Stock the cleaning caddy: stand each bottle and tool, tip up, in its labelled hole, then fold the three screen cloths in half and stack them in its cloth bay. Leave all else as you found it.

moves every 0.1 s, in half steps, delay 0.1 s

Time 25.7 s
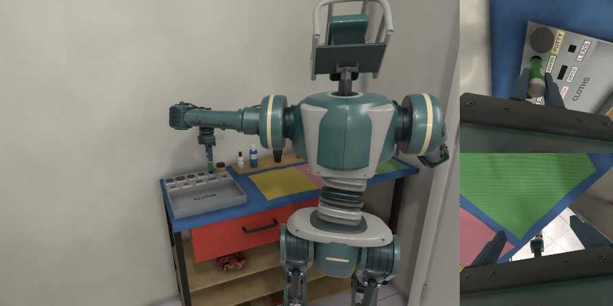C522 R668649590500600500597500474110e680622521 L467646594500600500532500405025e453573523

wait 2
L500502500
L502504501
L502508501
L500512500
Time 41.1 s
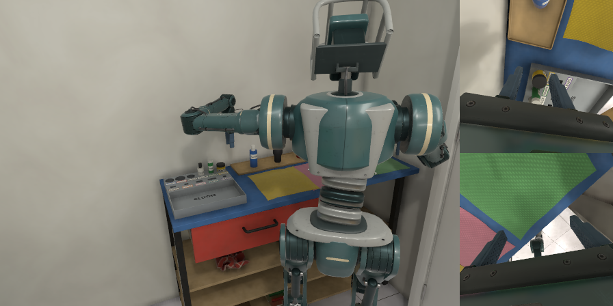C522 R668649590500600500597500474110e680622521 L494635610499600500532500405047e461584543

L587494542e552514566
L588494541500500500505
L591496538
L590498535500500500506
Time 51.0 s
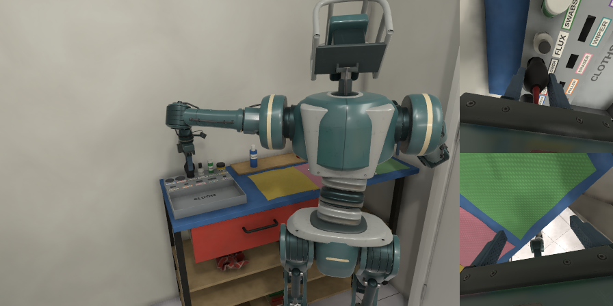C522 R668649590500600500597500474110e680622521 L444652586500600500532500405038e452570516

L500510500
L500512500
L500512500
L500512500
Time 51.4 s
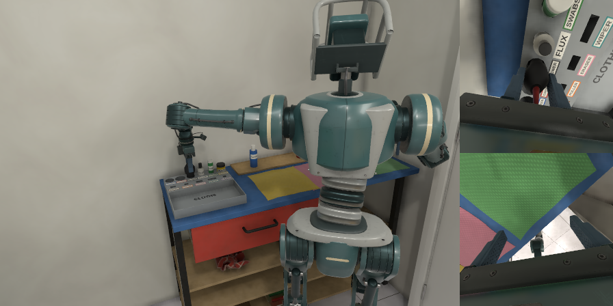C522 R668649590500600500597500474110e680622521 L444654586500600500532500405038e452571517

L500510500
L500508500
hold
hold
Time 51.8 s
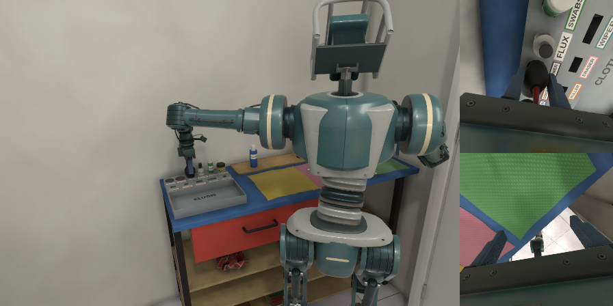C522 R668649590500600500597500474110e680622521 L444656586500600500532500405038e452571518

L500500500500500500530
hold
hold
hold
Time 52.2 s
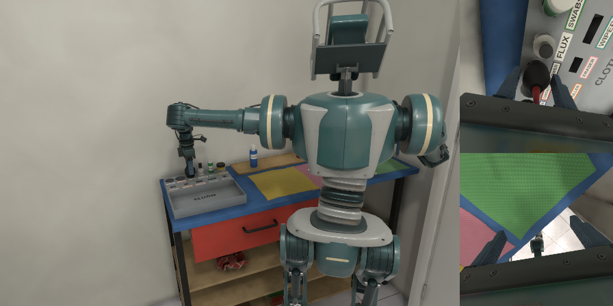C522 R668649590500600500597500474110e680622521 L444656586500600500532500405057e452571518

hold
hold
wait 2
L500486500
L500468500
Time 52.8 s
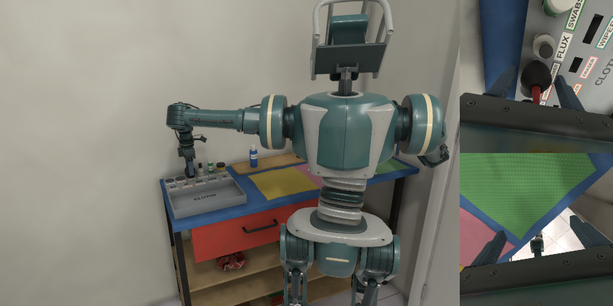C522 R668649590500600500597500474110e680622521 L444656586500600500532500405068e452571518

L500446500
L502432501
L506418502
L513414506
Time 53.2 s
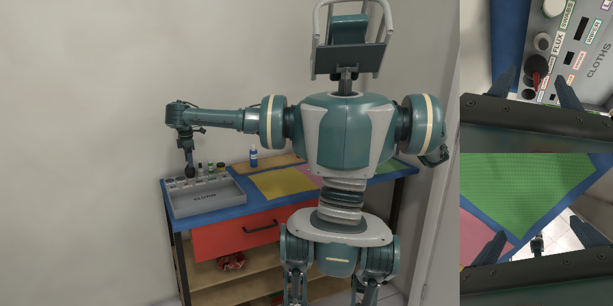C522 R668649590500600500597500474110e680622521 L444644586500600500532500405068e452569515

L539432519
L566458533
L584482543
L588496544
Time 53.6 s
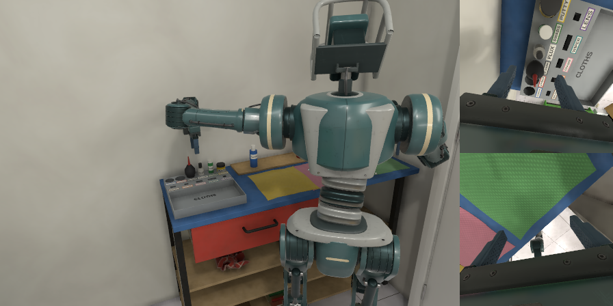C522 R668649590500600500597500474110e680622521 L454631591500600500532500405068e452569515

L590502542
L590502542500498500500
L588500544
L590500545
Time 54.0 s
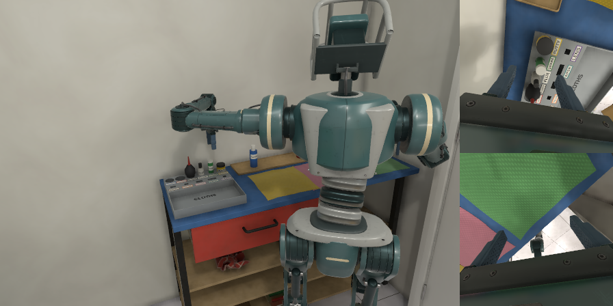C522 R668649590500600500597500474110e680622521 L473631601500600500533500405068e454575526

L590500545
L590502542e532524568
L590502542
L591500541501502496500
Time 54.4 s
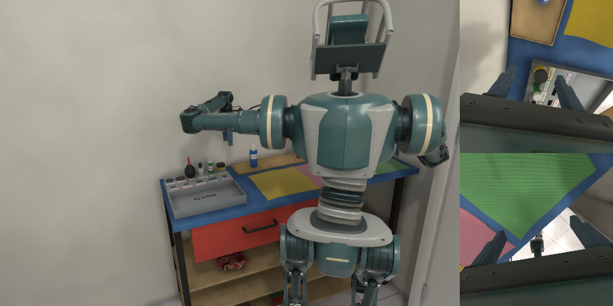C522 R668649590500600500597500474110e680622521 L492631610500600500533500405068e460582540

L591502538
L591502538502500494500
L593502537504500493500
L595504536504500493500
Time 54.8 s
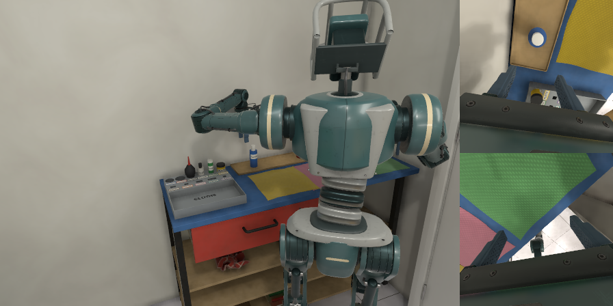C522 R668649590500600500597500474110e680622521 L511631618503600501532500405068e469586554

L594504533504500493500
L594504533502500491500
L593504535502500491500
L595504536504500493500
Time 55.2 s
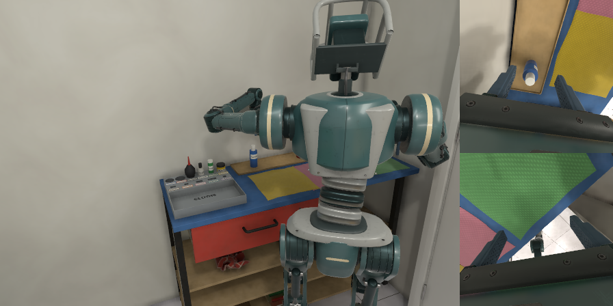C522 R668649590500600500597500474110e680622521 L531632626509600502532499405068e481590564

L596502534505500491500
L596502534505500491500
L594504533504500493500e569496533
L593504535504500493500e573494531
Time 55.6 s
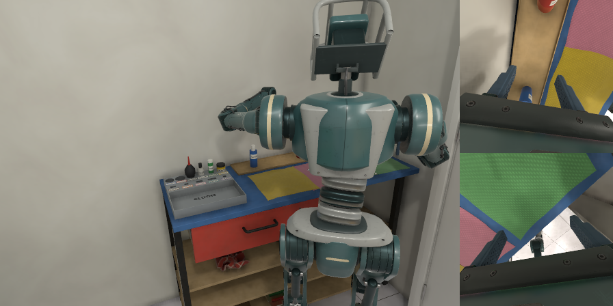C522 R668649590500600500597500474110e680622521 L552633633515599505532500405068e495592573

L593502535502500491500
L593504535503500490500
L596506534505500491500
L590516532504500493500
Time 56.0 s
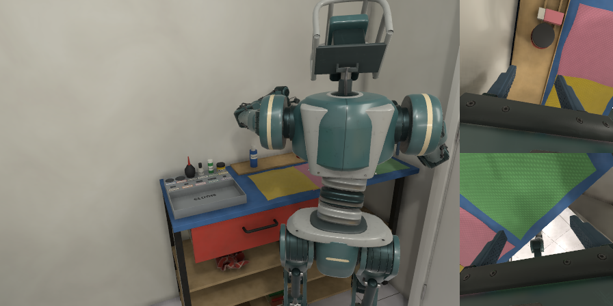C522 R668649590500600500597500474110e680622521 L572634641521598506532499405068e512591579

L569542526502500494500
L546570517
L524580509
L512570504
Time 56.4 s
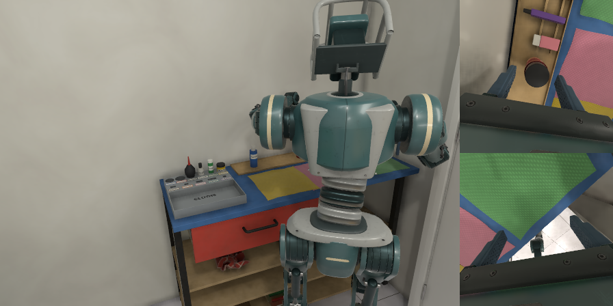C522 R668649590500600500597500474110e680622521 L585644646524597507532499405068e528593580

L503550503
L502534501
L500516500
hold
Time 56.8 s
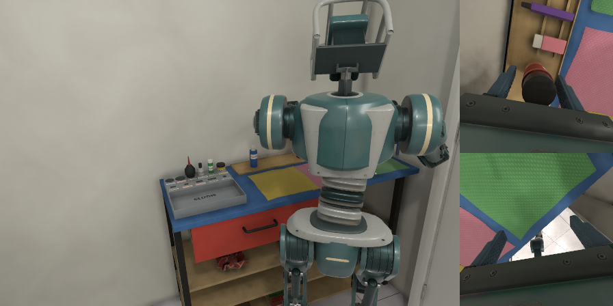C522 R668649590500600500597500474110e680622521 L586654646524597507532499405068e532598579

hold
hold
L500500500501500498495
hold
L499500502500500500495
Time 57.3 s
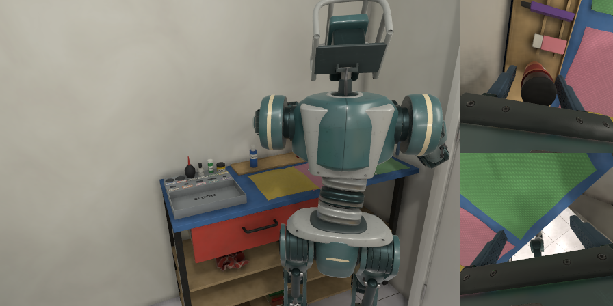C522 R668649590500600500597500474110e680622521 L586654646525597508532500405065e531598579

L500500500
L500500500500500500495
L500500500
L500500500500500500495
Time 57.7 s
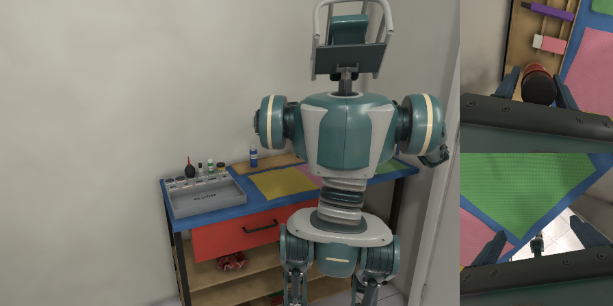C522 R668649590500600500597500474110e680622521 L586654646525597508532500405055e531598579

hold
L500500500500500500495
hold
L500500500500500500495
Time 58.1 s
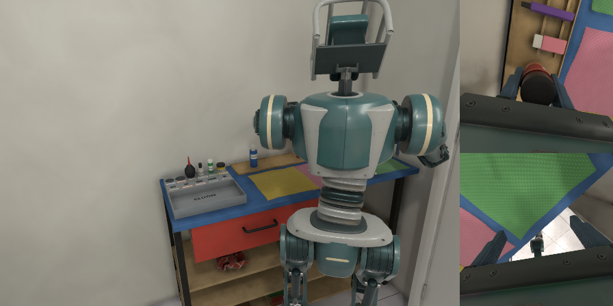C522 R668649590500600500597500474110e680622521 L586654646525597508532500405045e531598579

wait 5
L500486500
L498468499
L496446492
L489438478e455478505
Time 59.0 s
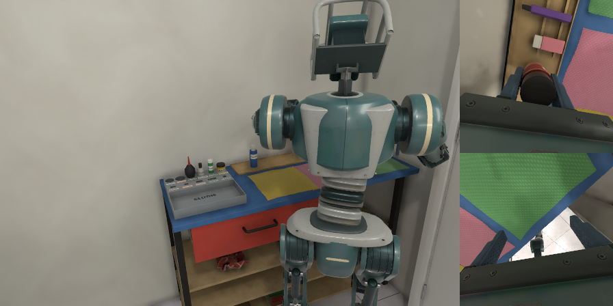C522 R668649590500600500597500474110e680622521 L586650646525597508532500405045e530597579

L475450451
L461470424
L451484411
L448484411
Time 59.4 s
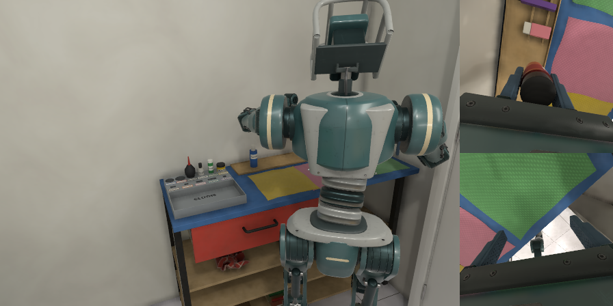C522 R668649590500600500597500474110e680622521 L580641634525597509532501405045e515596578

L441486418
L431490426
L423494437
L416496445
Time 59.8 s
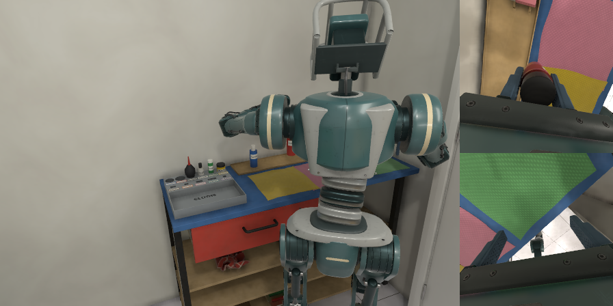C522 R668649590500600500597500474110e680622521 L567638617525597509532500405045e495598571

L411496451e415482446
L407498455e417476440
L408500458e421470435
L408498458
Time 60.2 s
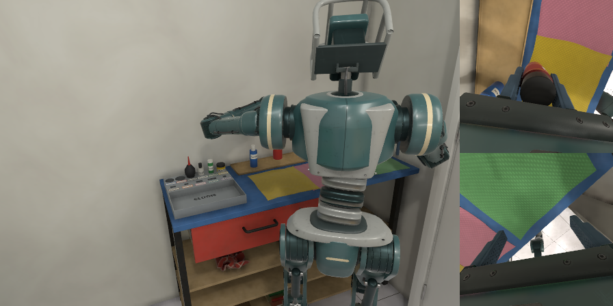C522 R668649590500600500597500474110e680622521 L548638607525597508532500405045e477595559

L409498457
L409498457
L409498457
L408498458
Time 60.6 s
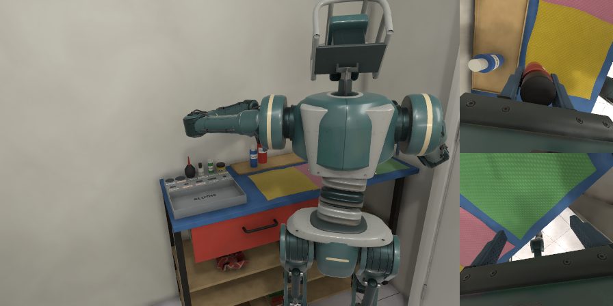C522 R668649590500600500597500474110e680622521 L528638598525597508532500405045e462587543

L408498458
L409498457
L409498457
L408498458
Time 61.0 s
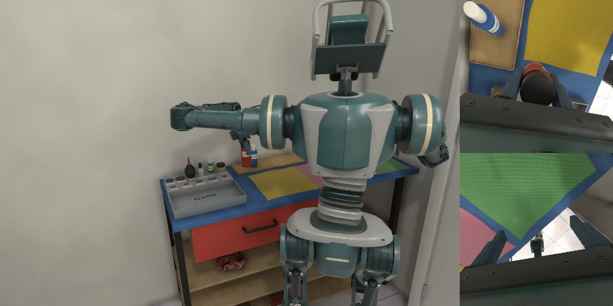C522 R668649590500600500597500474110e680622521 L509637588525597508532500405045e453574525

L408498461
L407500463
L404500466e503468443
L404500468e503478448
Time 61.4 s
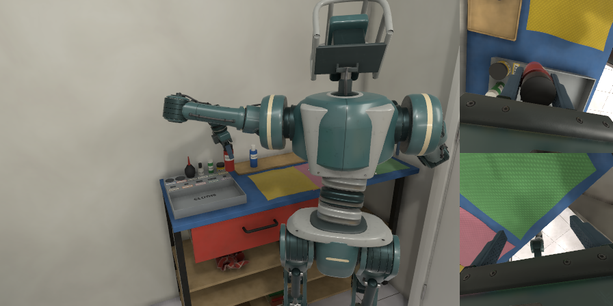C522 R668649590500600500597500474110e680622521 L489637580525597508532500405045e452562509

L404500468e504482454
L404500468
L403500470
L403500470
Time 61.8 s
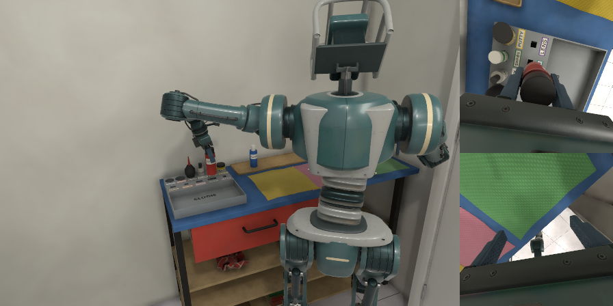C522 R668649590500600500597500474110e680622521 L466637572525596508532500405045e453557498

L403500470
L403500473
L401502482
L406502495
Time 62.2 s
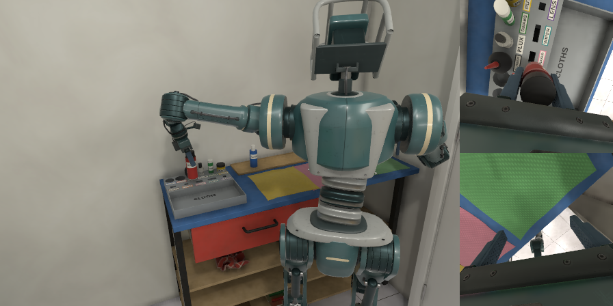C522 R668649590500600500597500474110e680622521 L448637567525596508532500405045e454557495

L422506529
L443508564
L466514576
L485518565
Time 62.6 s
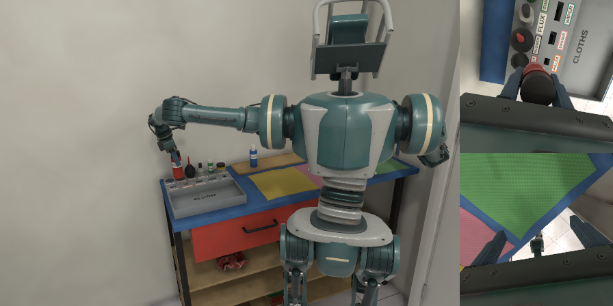C522 R668649590500600500597500474110e680622521 L432639575525596508532500405045e452563504

L503518541
L512518517
L509512505
hold
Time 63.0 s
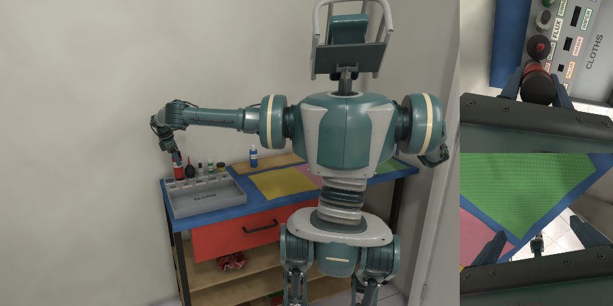C522 R668649590500600500597500474110e680622521 L433643582525597508532500405045e452568513

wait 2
L502500501
L500502503
L500506503
L500508503
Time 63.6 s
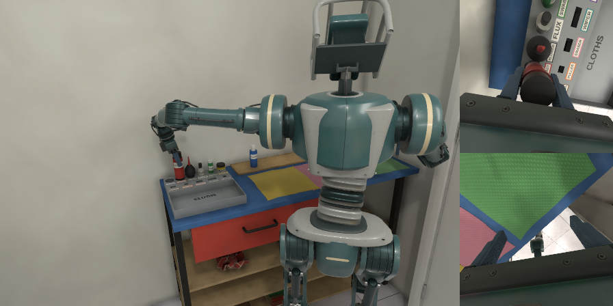C522 R668649590500600500597500474110e680622521 L433643582525597508532500405045e452569514

L500508503
L500510503
L500510500
L500510500
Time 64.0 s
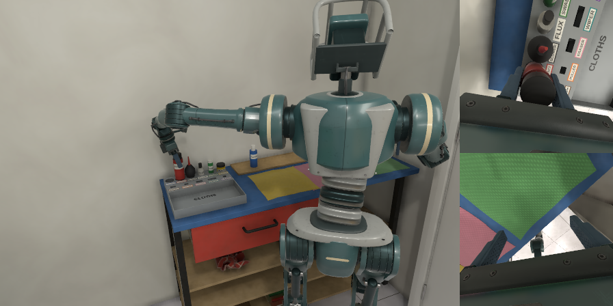C522 R668649590500600500597500474110e680622521 L433645583525597508532500405045e452569515

L500510500
L500512500
L500512500
L500510500
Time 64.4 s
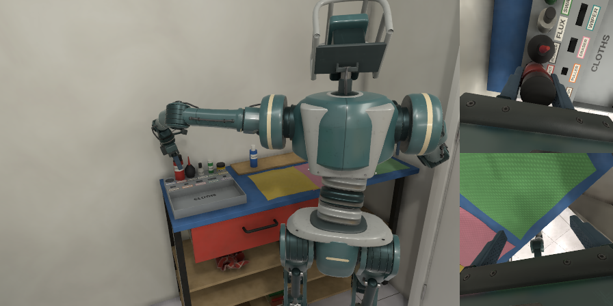C522 R668649590500600500597500474110e680622521 L433648583525597508532500405045e452570515

L500510500
L500510500
L500510500
L500510500
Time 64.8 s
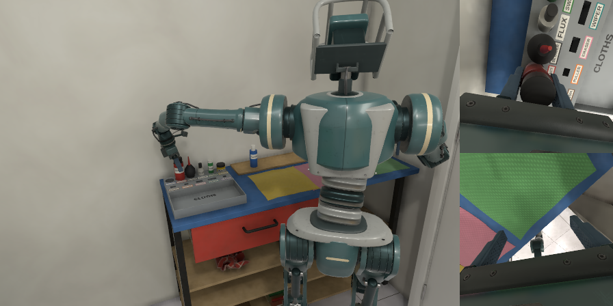C522 R668649590500600500597500474110e680622521 L433650583525597508532500405045e452571516

L500510500
L500510500
L500508500
hold
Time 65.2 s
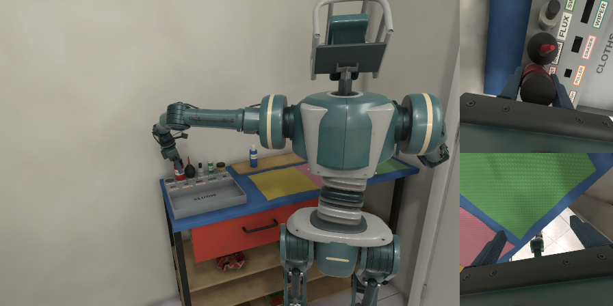C522 R668649590500600500597500474110e680622521 L433653583525597508532500405045e452571517

hold
L501500498500498500517
hold
L500500500500500500500
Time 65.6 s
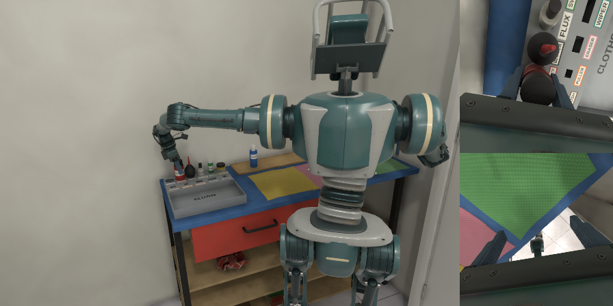C522 R668649590500600500597500474110e680622521 L433653583525597508533500405051e452571517

hold
L500500500
hold
hold
L498486499
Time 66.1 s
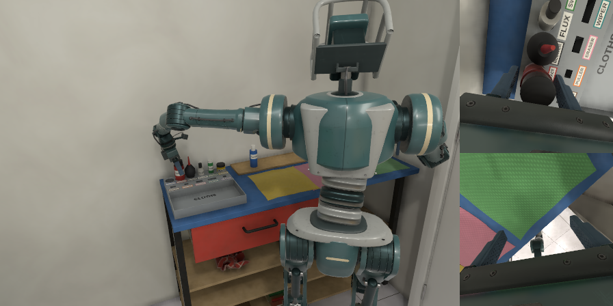C522 R668649590500600500597500474110e680622521 L433653583525597508532500405062e452571517

L498468499
L497446500
L499430502
L505418504499500502500
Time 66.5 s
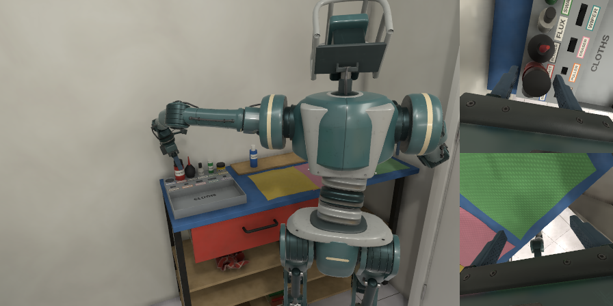C522 R668649590500600500597500474110e680622521 L433645583524597508532500405062e452570515

L515416507498500506500
L540442520496500512500
L565474535493500518500
L581498543492502522500
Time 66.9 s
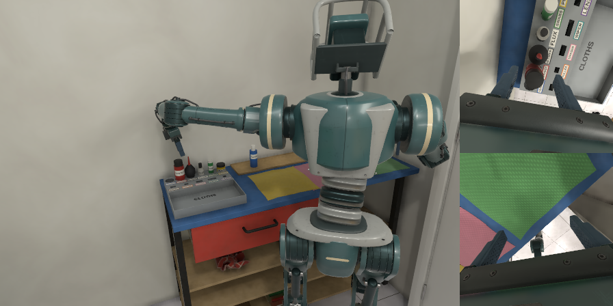C522 R668649590500600500597500474110e680622521 L438631586518598506532500405062e452566512

L585504544492502522500
L587504542493500518500
L587504542496500515500
L587506542498500509500
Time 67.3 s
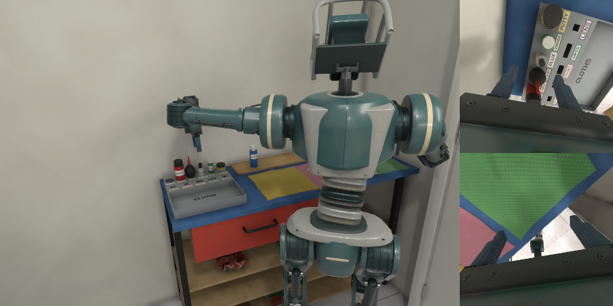C522 R668649590500600500597500474110e680622521 L456631595503600501532500405062e452569519

L588506541499500504500
L591504541499500502500
L592504539
L592506539
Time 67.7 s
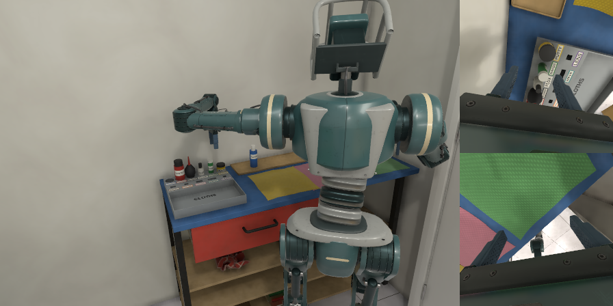C522 R668649590500600500597500474110e680622521 L475632604500600500532500405062e455577530

L591506541
L591504541
L591504541
L592506539e546524561
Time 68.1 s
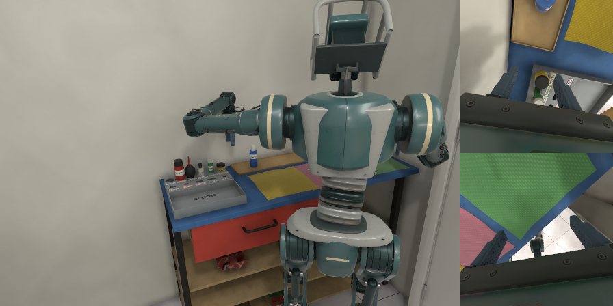C522 R668649590500600500597500474110e680622521 L495633613500600500532500405062e462586544

L589506539
L589512539
L582526536
L559552525
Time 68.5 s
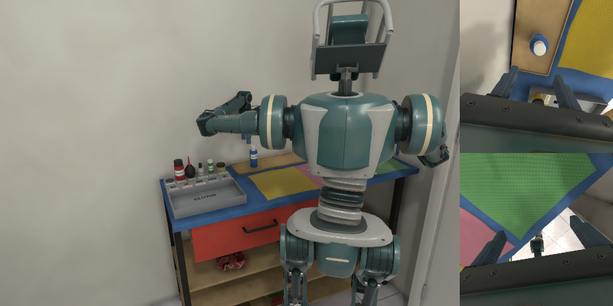C522 R668649590500600500597500474110e680622521 L514635621500600499532499405062e473591557

L533578514
L512584504
L503572500
L500552500
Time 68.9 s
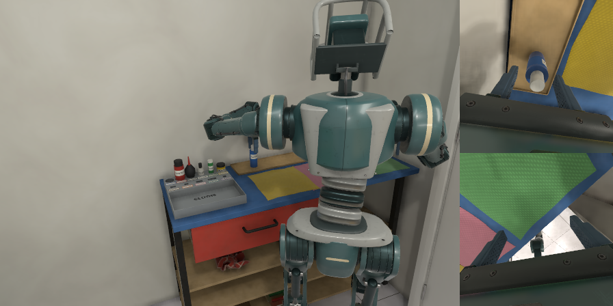C522 R668649590500600500597500474110e680622521 L520650624500600499532499405062e480597561

L500534500
L500516500
L498504499
hold
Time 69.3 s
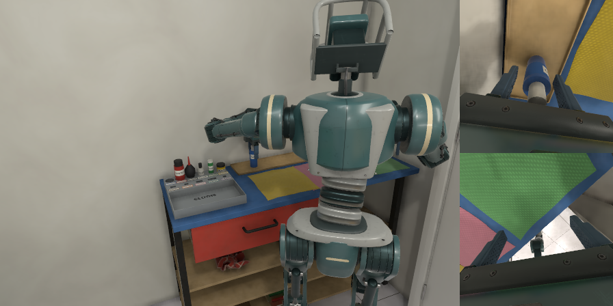C522 R668649590500600500597500474110e680622521 L520657624500600500532500405062e480600561

hold
L500500500500500500496
hold
L500500500500500500496
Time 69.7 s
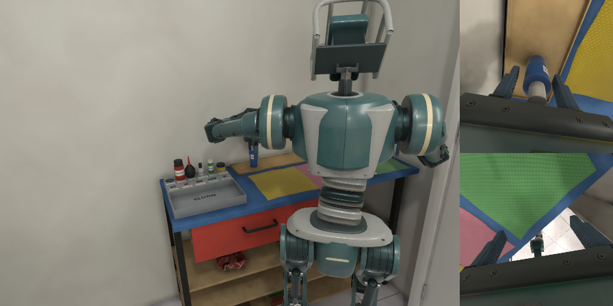C522 R668649590500600500597500474110e680622521 L520657624500600500532500405058e480600561

hold
L500500500500500500496
hold
L500500500500500500496
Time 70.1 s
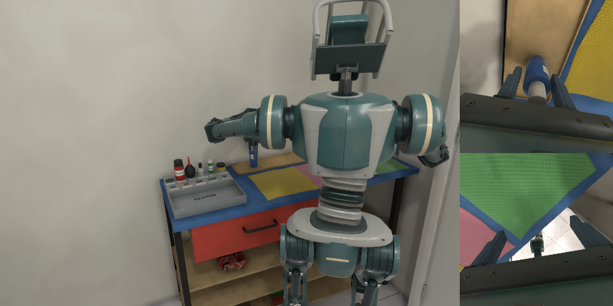C522 R668649590500600500597500474110e680622521 L520657624500600500532500405050e480600561

hold
L500500500500500500496
hold
L500500500500500500496
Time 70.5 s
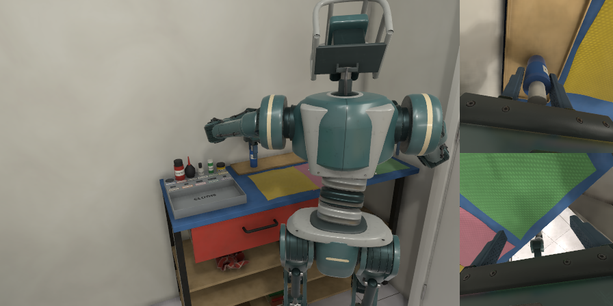C522 R668649590500600500597500474110e680622521 L520657624500600500532500405042e480600561

hold
L500500500500500500496
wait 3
L500484500
L500468500
